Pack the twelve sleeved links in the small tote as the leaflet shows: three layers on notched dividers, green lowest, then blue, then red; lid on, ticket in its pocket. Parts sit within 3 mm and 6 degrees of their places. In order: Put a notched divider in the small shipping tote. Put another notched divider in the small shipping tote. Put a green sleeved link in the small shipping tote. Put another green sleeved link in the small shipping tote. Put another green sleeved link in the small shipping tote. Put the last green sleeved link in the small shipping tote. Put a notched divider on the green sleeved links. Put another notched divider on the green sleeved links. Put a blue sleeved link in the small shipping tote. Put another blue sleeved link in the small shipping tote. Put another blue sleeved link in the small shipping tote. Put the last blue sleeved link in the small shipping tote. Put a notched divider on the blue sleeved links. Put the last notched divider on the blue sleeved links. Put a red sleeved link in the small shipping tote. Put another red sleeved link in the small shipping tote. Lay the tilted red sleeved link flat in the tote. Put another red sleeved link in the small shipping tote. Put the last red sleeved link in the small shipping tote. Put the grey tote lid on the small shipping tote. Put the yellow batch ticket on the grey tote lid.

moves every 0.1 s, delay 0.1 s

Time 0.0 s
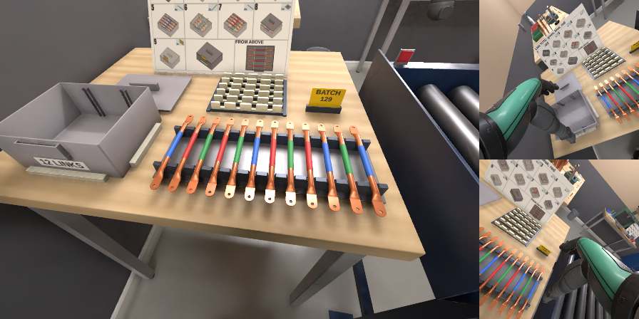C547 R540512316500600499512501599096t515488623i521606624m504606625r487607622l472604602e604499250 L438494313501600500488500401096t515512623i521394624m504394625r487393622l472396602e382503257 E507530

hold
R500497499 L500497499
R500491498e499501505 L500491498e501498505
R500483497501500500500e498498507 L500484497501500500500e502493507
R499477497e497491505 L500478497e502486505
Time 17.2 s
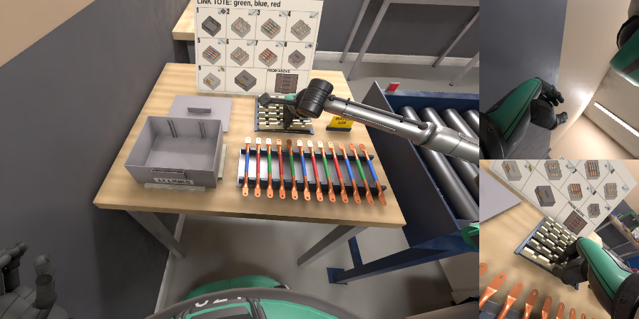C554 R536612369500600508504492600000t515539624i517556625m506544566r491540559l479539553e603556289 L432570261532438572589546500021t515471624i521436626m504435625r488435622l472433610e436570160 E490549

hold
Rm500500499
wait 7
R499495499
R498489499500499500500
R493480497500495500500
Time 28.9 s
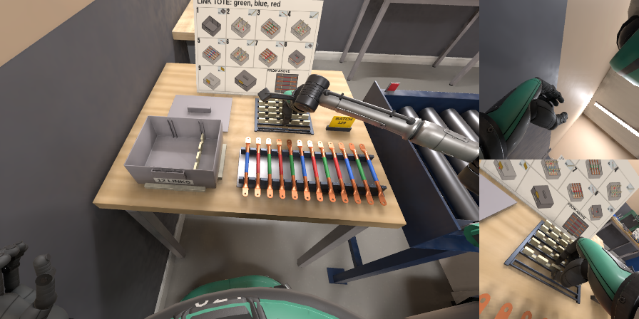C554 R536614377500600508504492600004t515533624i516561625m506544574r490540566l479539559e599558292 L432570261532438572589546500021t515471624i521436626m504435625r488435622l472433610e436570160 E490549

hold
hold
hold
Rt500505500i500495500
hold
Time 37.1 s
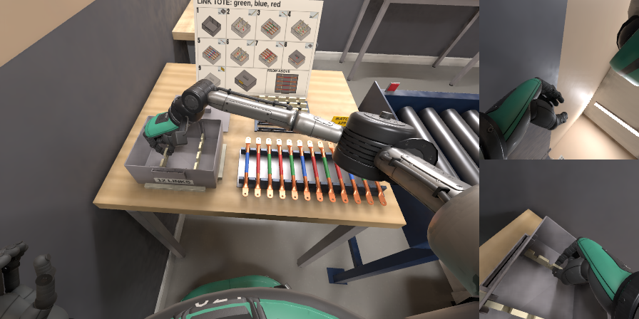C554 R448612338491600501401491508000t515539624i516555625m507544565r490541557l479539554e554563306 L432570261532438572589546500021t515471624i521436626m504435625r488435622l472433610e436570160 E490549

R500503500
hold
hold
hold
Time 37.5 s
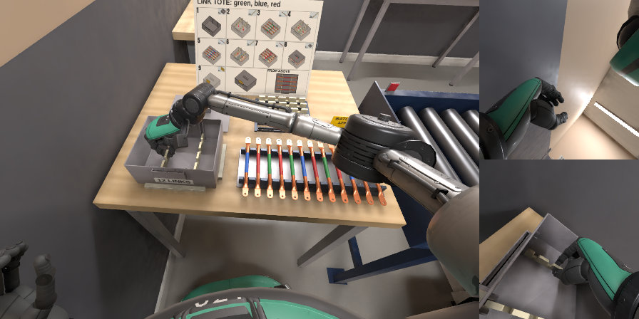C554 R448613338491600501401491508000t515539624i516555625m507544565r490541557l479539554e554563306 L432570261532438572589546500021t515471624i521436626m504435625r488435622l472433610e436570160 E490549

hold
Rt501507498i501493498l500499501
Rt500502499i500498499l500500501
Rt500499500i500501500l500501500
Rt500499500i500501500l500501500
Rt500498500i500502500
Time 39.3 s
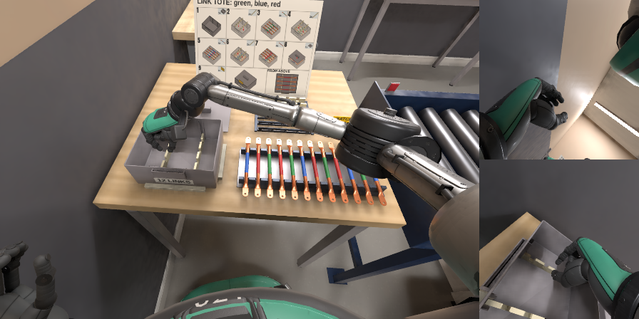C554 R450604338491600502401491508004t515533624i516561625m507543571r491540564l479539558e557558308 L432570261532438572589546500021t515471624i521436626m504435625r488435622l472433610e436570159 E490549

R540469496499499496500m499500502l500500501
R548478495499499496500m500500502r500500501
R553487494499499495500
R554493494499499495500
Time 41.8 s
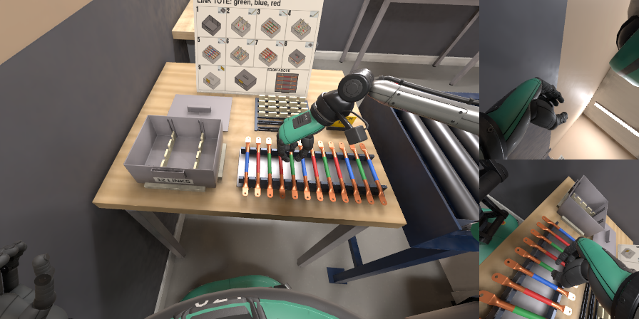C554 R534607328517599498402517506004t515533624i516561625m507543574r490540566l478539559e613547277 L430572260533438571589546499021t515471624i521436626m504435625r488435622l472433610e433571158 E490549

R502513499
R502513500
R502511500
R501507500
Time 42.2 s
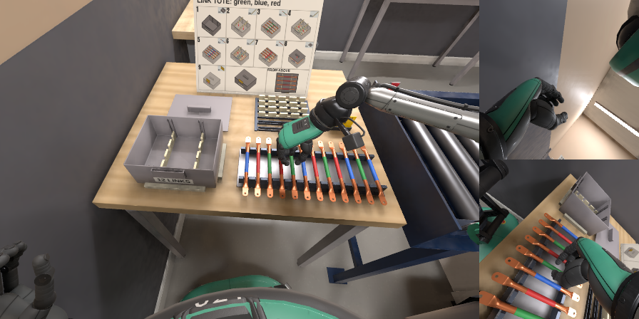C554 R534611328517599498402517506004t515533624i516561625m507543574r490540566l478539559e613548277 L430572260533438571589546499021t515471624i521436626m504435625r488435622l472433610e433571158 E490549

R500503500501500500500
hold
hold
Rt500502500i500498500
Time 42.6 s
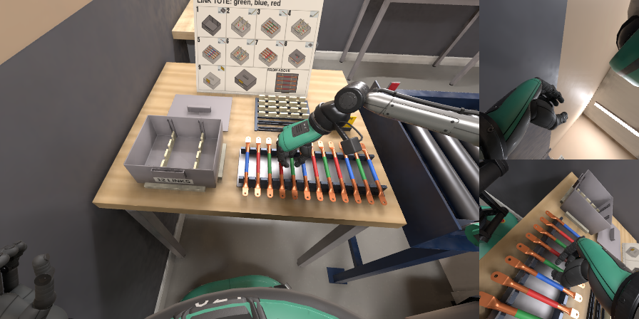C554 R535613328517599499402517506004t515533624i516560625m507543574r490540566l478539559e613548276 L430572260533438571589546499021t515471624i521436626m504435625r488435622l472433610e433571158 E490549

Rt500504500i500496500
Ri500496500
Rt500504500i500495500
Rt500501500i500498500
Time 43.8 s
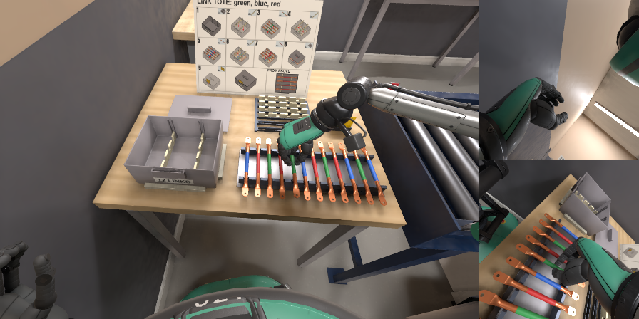C554 R535609330517599499402517504000t515536624i516556626m507544569r490540561l479540555e615545280 L432570261532438572589546500021t515471624i521436626m504435625r488435622l472433610e436570160 E490549

hold
Rm500500498l501499499
Rr500500499
hold
hold
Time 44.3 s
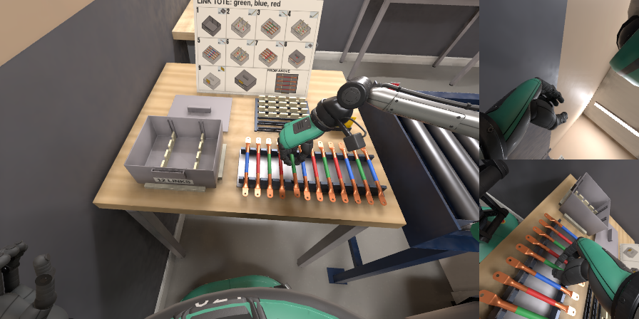C554 R535609330517599499401517504000t515536624i516556625m507544566r490540558l479540553e615545280 L432570261532438572589546500021t515471624i521436626m504435625r488435622l472433610e436570159 E490549

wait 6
R499494500
R497488500500502500500
R491480500500506499500
R483477499499510499500
R474477499499515499500
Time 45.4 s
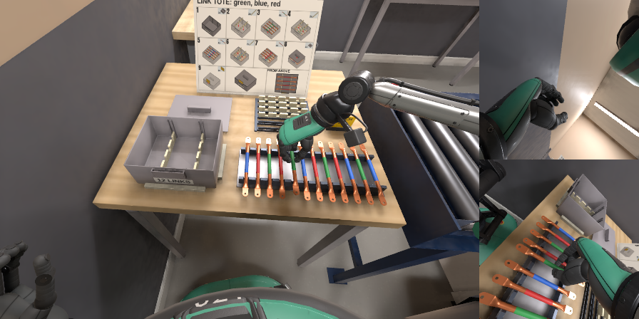C554 R533603330517598498402517509000t515536624i516556625m507544566r490540558l479540553e614544281 L432570261532438572589546500021t515471624i521436626m504435625r488435622l472433610e436570159 E490549

R469480499499518499500
R466484499499520499500
R466487498499520499500
R466491498499521499500
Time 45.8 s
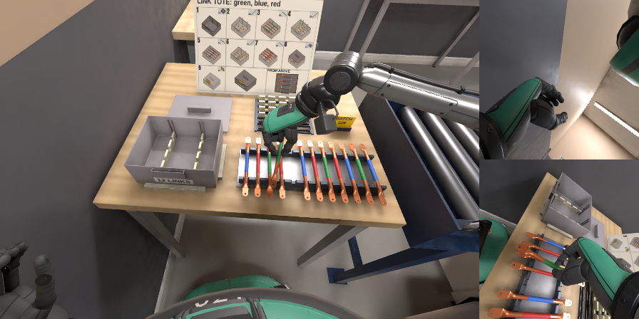C554 R523596329517598493406519530000t515536624i516556625m507544566r490540558l479540553e610545286 L432570261532438572589546500021t515471624i521436626m504435625r488435622l472433610e436570159 E490549

R466492498499521499500
R465494499499520499500e474504523
R465494499499520499500
R466496498499520498500
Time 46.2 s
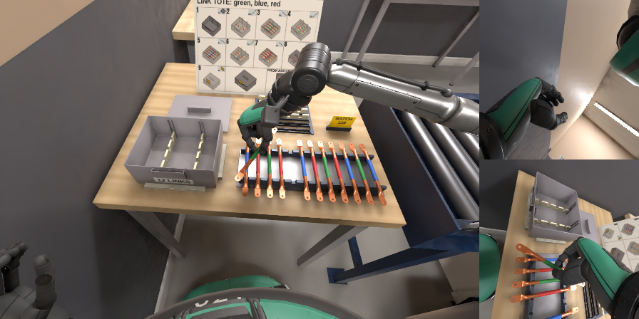C554 R509593328516598486419521554000t515536624i516556625m507544566r490540558l479540553e601548295 L432570261532438572589546500021t515471624i521436626m504435625r488435622l472433610e436570159 E490549

R466497498499521499500
R466497499499521499500
R466497499499521499500
R466497498499520499500
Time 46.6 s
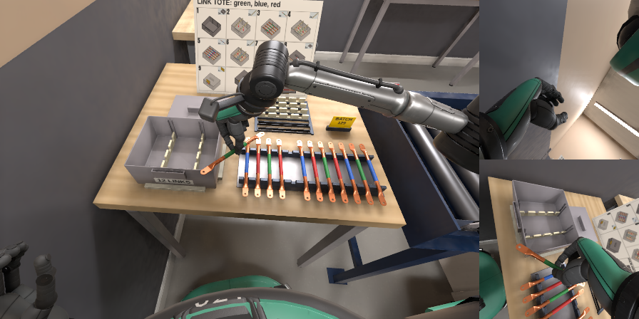C554 R493592327513597479441524577000t515536624i516556625m507544566r490540558l479540553e583551305 L432570261532438572589546500021t515471624i521436626m504435625r488435622l472433610e436570160 E490549

R467498497499520499500
R467498498499520498500
R466498498500521498500e457498512
R466498498500520499500
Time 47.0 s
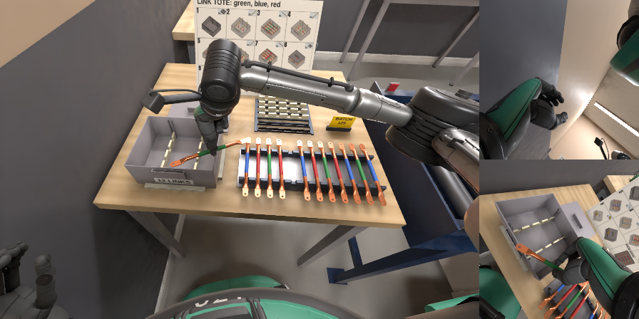C554 R480591326508596475465527590000t515536624i516556625m507544566r490540558l479540553e566552310 L432570261532438572589546500021t515471624i521436626m504435625r488435622l472433610e436570160 E490549

R467500498499520499500
R468501498499519499500
R470502498499518499500e462494502
R475503498500515499500e470488502
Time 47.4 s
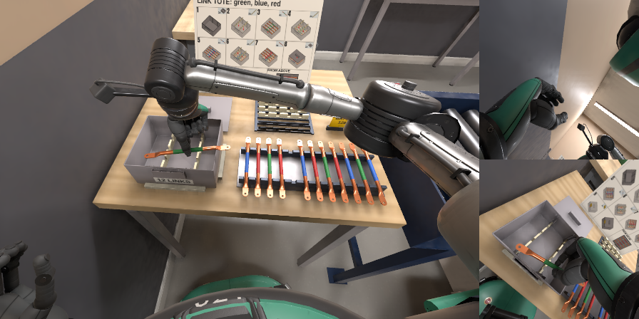C554 R468591325503596472488528595000t515536624i516556625m507544566r490540558l479540553e554551311 L432570261532438572589546500021t515471624i521436626m504435625r488435622l472433610e436569159 E490549

R481504499500512499500e477490501
R488505499500508500500
R493506500500505500500
hold
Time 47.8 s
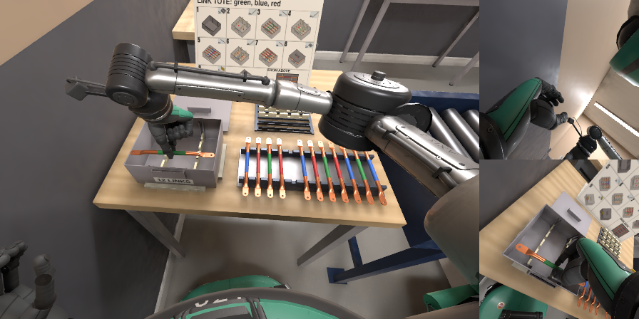C554 R459593324500596471505529596000t515536624i516556625m507544566r490540558l479540553e544548311 L432570261532438572589546500021t515471624i521436626m504435625r488435622l472433610e436569159 E490549

hold
R500500500
hold
hold
R500504500500500501500
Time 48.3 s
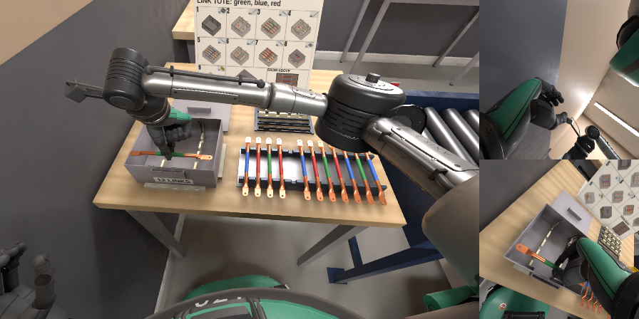C554 R458595323499596471509529595000t515536624i516556625m507544566r490540558l479540553e541550308 L430572260533438571589546499021t515471624i521436626m504435625r488435622l472433610e433571158 E490549

R500509501499501501500
R500518501
R500525500
R500528500
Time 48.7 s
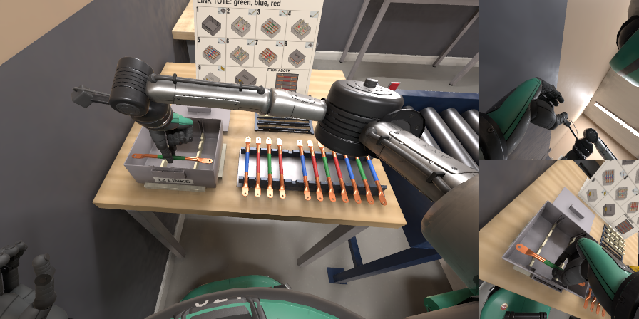C554 R458602323498595470509530595000t515536624i516556625m507544566r490540558l479540553e542554307 L430572260533438571589546499021t515471624i521436626m504435625r488435622l472433610e433571158 E490549

R500525500
R500521500
R500517500
R500513500
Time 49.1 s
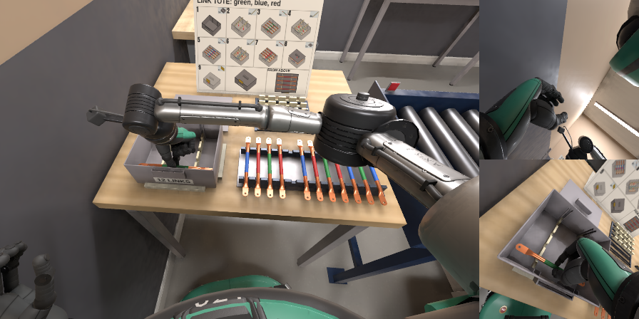C554 R458610323498596470509530595000t515536624i516556625m507544566r490540558l479540553e542557306 L430572260533438571589546499021t515471624i521436626m504435625r488435622l472433610e433571158 E490549

R500510500
R500508500
R500506500
hold
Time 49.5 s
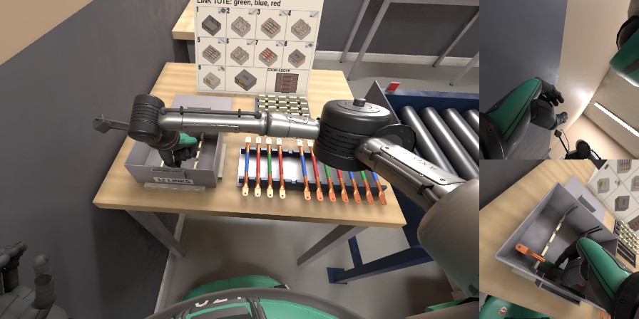C554 R458614323498596471509529595000t515536624i516556625m507544566r490540558l479540553e542559305 L430572260533438571589546499021t515471624i521436626m504435625r488435622l472433610e433571158 E490549

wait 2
Rt501504499i501496499
Rt500499500i500499500
Ri500501500
Rt500498500i500502500
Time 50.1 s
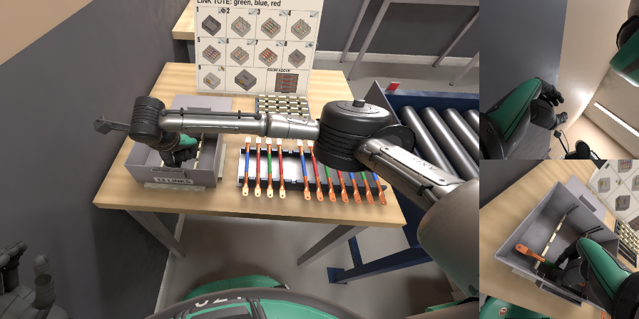C554 R458615323498596471509529595000t515535625i516557626m507544566r490540558l479540553e542559305 L430572260533438571589546499021t515471624i521436626m504435625r488435622l472433610e433571158 E490549

Rt500498500i500502500
Rt500498500i499503500
Rm500500501r500500501l500500501
Rm500499503r500500503l500500503
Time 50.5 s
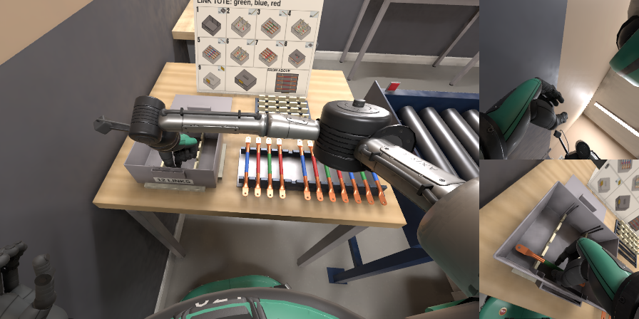C554 R458615323498596471509529595003t515533625i516559626m507544566r490540558l479540553e542559305 L430572260533438571589546499021t515471624i521436626m504435625r488435622l472433610e433571158 E490549

Ri500501500m500498504r500500504
Ri500501500m500498504r500499503l500499503
R500497500m500500502r500500502l500499503
R500493501m500500502r500500502
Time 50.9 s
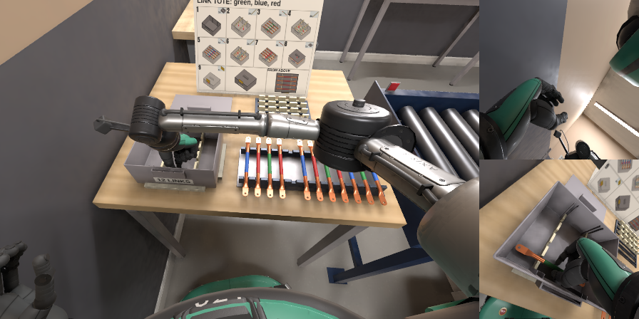C554 R458615323498596471509529595004t515532625i516561625m507542570r491540562l479539556e542559305 L430572260533438571589546499021t515471624i521436626m504435625r488435622l472433610e433571158 E490549

R501484502m499500502r500500502e502490504
R504474504501499500500r500500502l500500501
R511464505501496501500m500501502l500500501
R520459505502493502500r499500502
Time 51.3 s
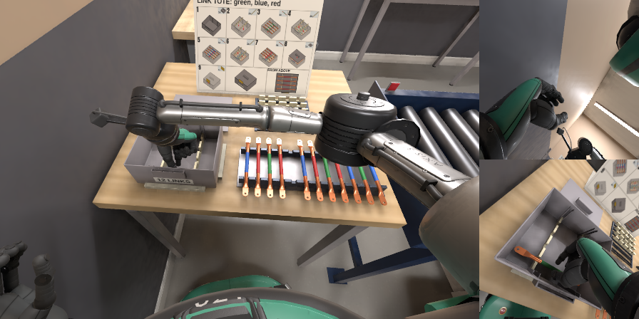C554 R458609324498596471509529595004t515532625i516561626m506542572r491540564l479539558e543556306 L430572260533438571589546499021t515471624i521436626m504435625r488435622l472433610e433571158 E490549

R532460505503489503500
R542467504504485503500m500501501
R549476503504483503500m499501501e561489497
R552484501504482504500e565490490
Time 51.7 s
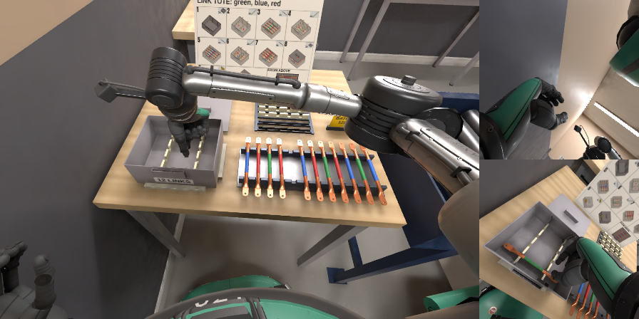C554 R473591328499597476490524597005t515532625i516561626m507543573r490540566l479539559e565548311 L432570261532438572589546500021t515471624i521436626m504435625r488435622l472433610e436569159 E490549

R553490501504481504500
R552495500504481504500
R552499499504481504500
R552502499504481504500
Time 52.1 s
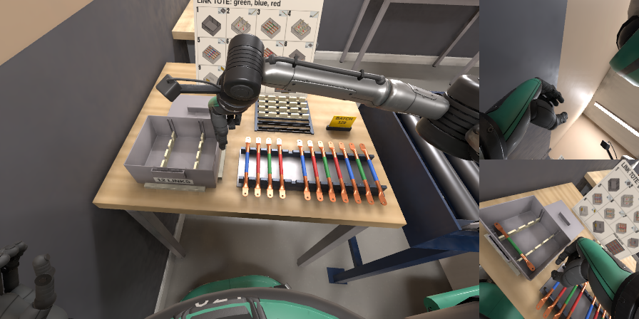C554 R491587329498598481467517593005t515532625i516561626m506543574r490540566l479539559e585546305 L432570261532438572589546500021t515471624i521436626m504435625r488435622l472433610e436569159 E490549

R553504499505481505500
R553505499505482505500
R553506498505482504500
R552507498504481504500
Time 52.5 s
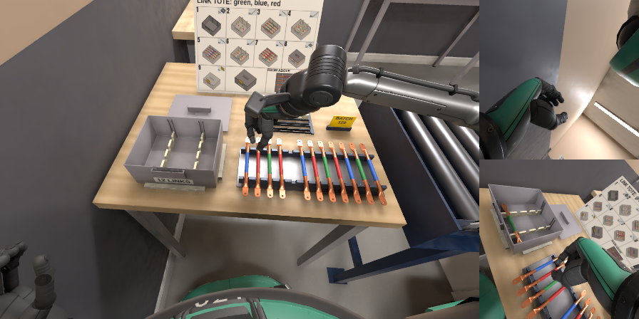C554 R515589329496599488441507580005t515532625i516561626m506543574r490540566l479539559e614541283 L432570261532438572589546500021t515471624i521436626m504435625r488435622l472433610e436569159 E490549

R552509498504481504500
R553509498504481505500
R553509498505481505500
R553509499505481505500
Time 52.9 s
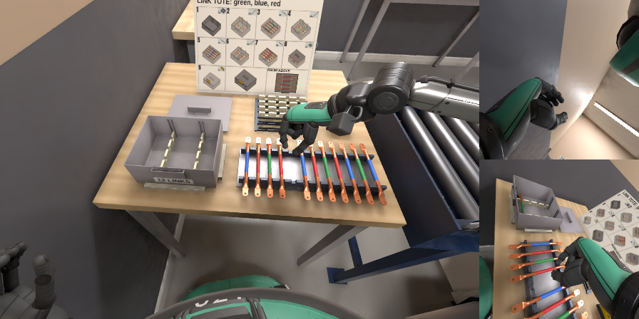C554 R533592329493599492424500565005t515532625i516561626m506543574r490540566l479539559e623534268 L432570261532438572589546500021t515471624i521436626m504435625r488435622l472433610e436569159 E490549

R552510499505481504500
R552510499505481504500
R552511498505481505500
R552511499505481505500
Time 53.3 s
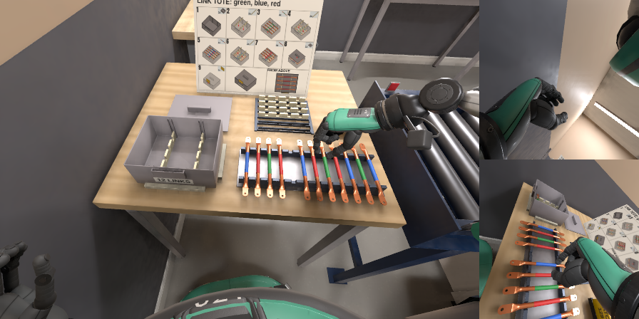C554 R556596329487599498409489540005t515532625i516561626m506543574r490540566l479539559e627526254 L432570261532438572589546500021t515471624i521436626m504435625r488435622l472433610e436569159 E490549

R549511499505481505500
R546511499504482504500
R540512499504485503500
R532512499503487503500
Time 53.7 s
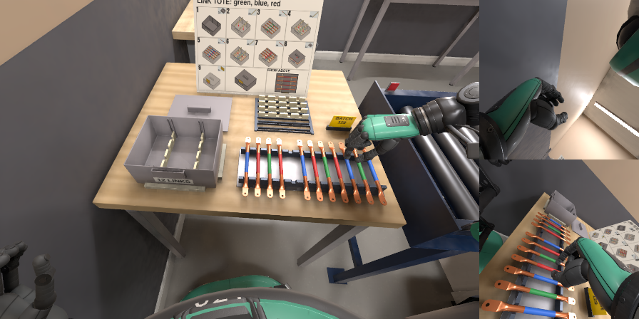C554 R574600329481598500403482519005t515532625i516561626m506543574r490540566l479539559e627527253 L432570261532438572589546500021t515471624i521436626m504435625r488435622l472433610e436569159 E490549

R522511499502491502500
R513509500501494501500
R506506500
hold
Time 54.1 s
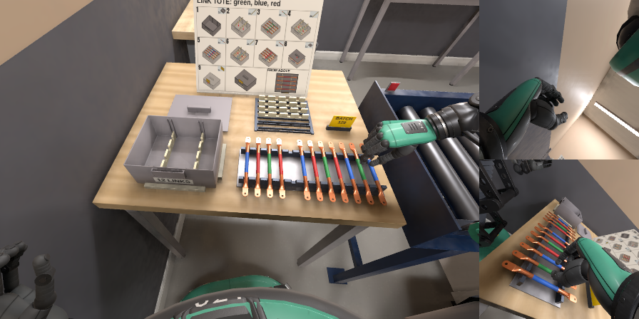C554 R584604329478597501403478505005t515532625i516561626m506543574r490540566l479539559e626529256 L432570261532438572589546500021t515471624i521436626m504435625r488435622l472433610e436569159 E490549

R500501499
hold
R500500500
R500500500
R499504500
R497509499500501499500
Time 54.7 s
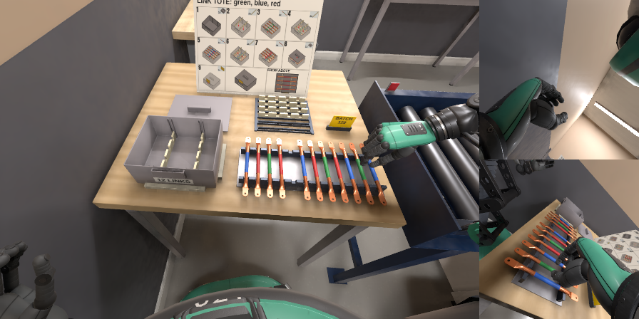C554 R584605329478598500403478504005t515532625i516561626m506543574r490540566l479539559e626529257 L432570261532438572589546500021t515471624i521436626m504435625r488435622l472433610e436569159 E490549

R496513499
R496513499
R498510500
R499506500
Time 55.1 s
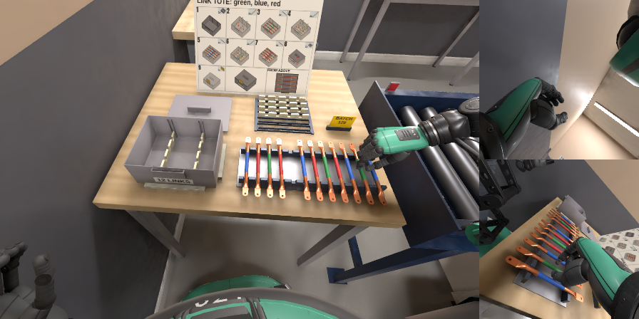C554 R583610328479598500402479505005t515532625i516561626m506543574r490540566l479539559e626531258 L432570261532438572589546500021t515471624i521436626m504435625r488435622l472433610e436569159 E490549

R499503500
hold
R500500500
hold
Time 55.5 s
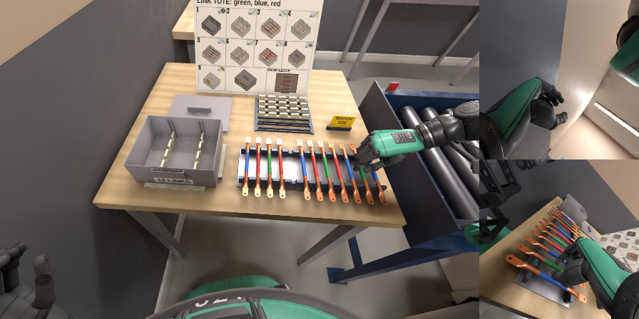C554 R583612328479598500402479505005t515532625i516561626m506543574r490540566l479539559e626531258 L432570261532438572589546500021t515471624i521436626m504435625r488435622l472433610e436569159 E490549

hold
Rt500506500i500495500
hold
Rt500506500i500494500
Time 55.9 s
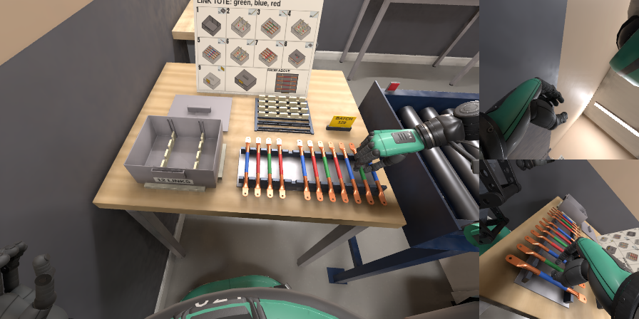C554 R583612328479598500402479505004t515533625i516561626m506543574r490540566l479539559e626531258 L432570261532438572589546500021t515471624i521436626m504435625r488435622l472433610e436569159 E490549

Rt500502499i500498499
Rt501506498i501494498m500500499r500501499l500501500
Rt501509497i501491497m501500497r500500497l501501498
R500496500
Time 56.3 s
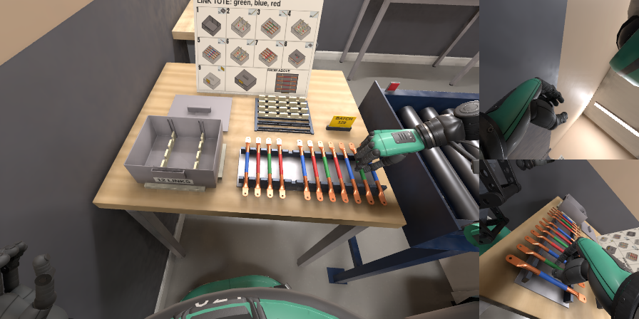C554 R583612328479598501402479505000t515536625i516557626m506544574r490540566l478539559e626531258 L432570261532438572589546500021t515471624i521436626m504435625r488435622l472433610e436569159 E490549

R500490500t501509497m500500497r500500497l501501497
R500488500i501492497m500500497r500500497
Rm500500497l500500498
Rm500500497r500500497l500500498
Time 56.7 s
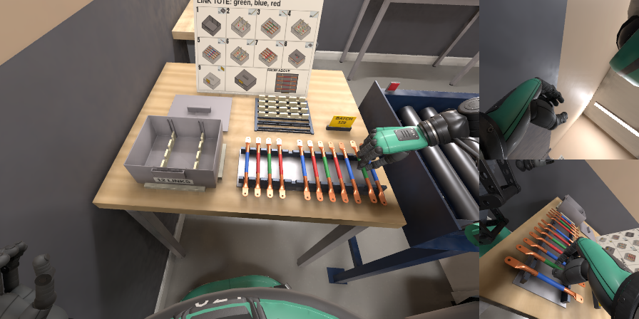C554 R583608328479598501402479505000t515537624i516557626m506544570r490540562l479540556e626530257 L432570261532438572589546500021t515471624i521436626m504435625r488435622l472433610e436569159 E490549

hold
Rm500500497r500501497l500501498
Rl501499499
hold
Rl501499500
hold
